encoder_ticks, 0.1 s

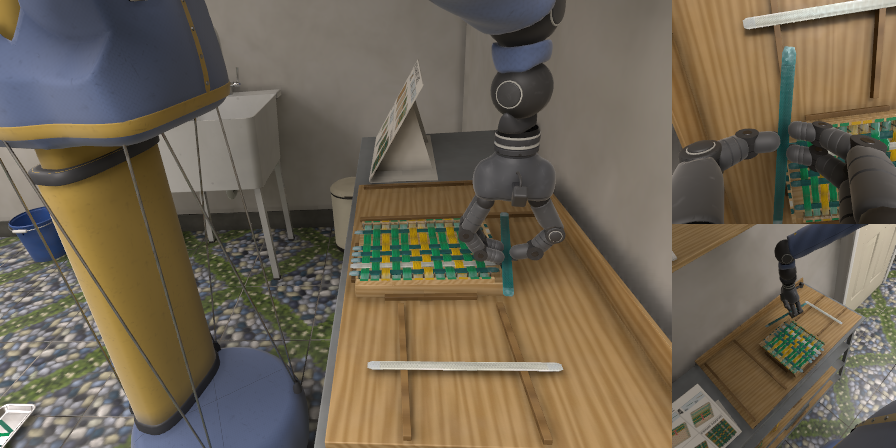R joints 96 26 -119 92 -63 4 -28, 808 -130 97, 1 1 -100, -100 -6 -1, 8, tips 0 -16 158, 15 14 160, -15 14 160. Torso joints 824. Base. Camera 797 -789 499, -34 82 -46, 94 34 -9
3137,2347,699,3094,1330,2091,1729,8,0,-16,158,15,14,160,-15,14,160,824,0,0,2048

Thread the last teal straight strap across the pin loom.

3123,2377,725,3191,1308,2041,1930,0,0,-12,156,15,12,158,-15,11,158,824,0,0,2048
